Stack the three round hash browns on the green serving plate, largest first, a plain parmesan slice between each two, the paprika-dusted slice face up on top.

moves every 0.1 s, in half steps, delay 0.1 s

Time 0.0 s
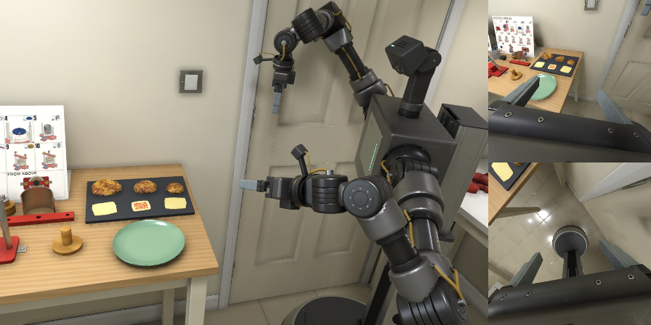C528 R537616571500600500511500599110e574549622 L524627460443542571582526551110e603636382

hold
B500500505
B500500518
L502500499 B500500536
B500500552
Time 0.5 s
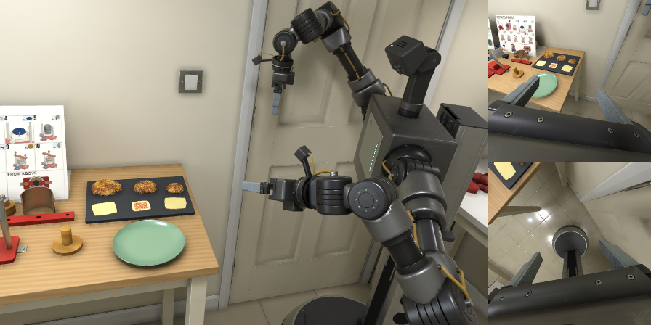C528 R535616567500600500506500600110e570549618 L528626454440542568580526554110e610636380

R501498494 L503500495 B500500563
B500500568
R502500499 B500500568
B500500564
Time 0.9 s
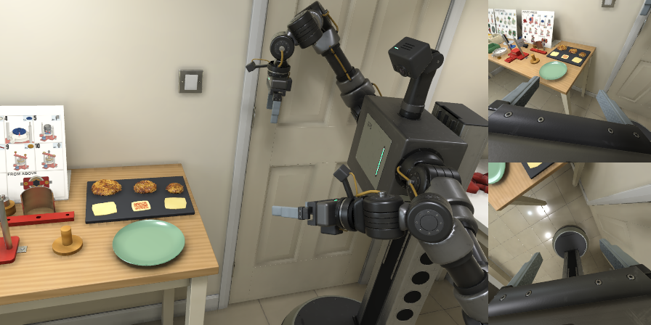C528 R532616544500600500488500599110e556549602 L546627433428542556568526568110e640636376

B500500553
B500500537
B500500518
R498500504 L495500504
